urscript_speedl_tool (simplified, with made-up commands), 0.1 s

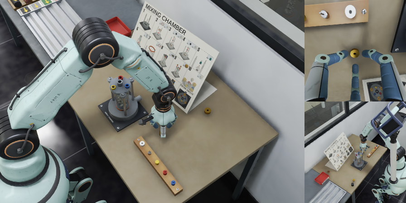R 26 1189 744, 0 100 0, -1 0 100, 40, tips 0 -28 146, 24 14 147, -24 14 147. Base. Camera 1235, -1 81 59, 100 1 0

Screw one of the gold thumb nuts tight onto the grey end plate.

speedl(in_tool([0.001, -0.010, 0.073, 0.00, 0.00, 0.00]), a=5)
rq_move(184)
set_thumb([0.000, 0.000, 0.000])
set_index([0.000, 0.000, 0.000])
set_middle([0.000, 0.000, 0.000])
set_base([0.000, 0.000, 0.00])
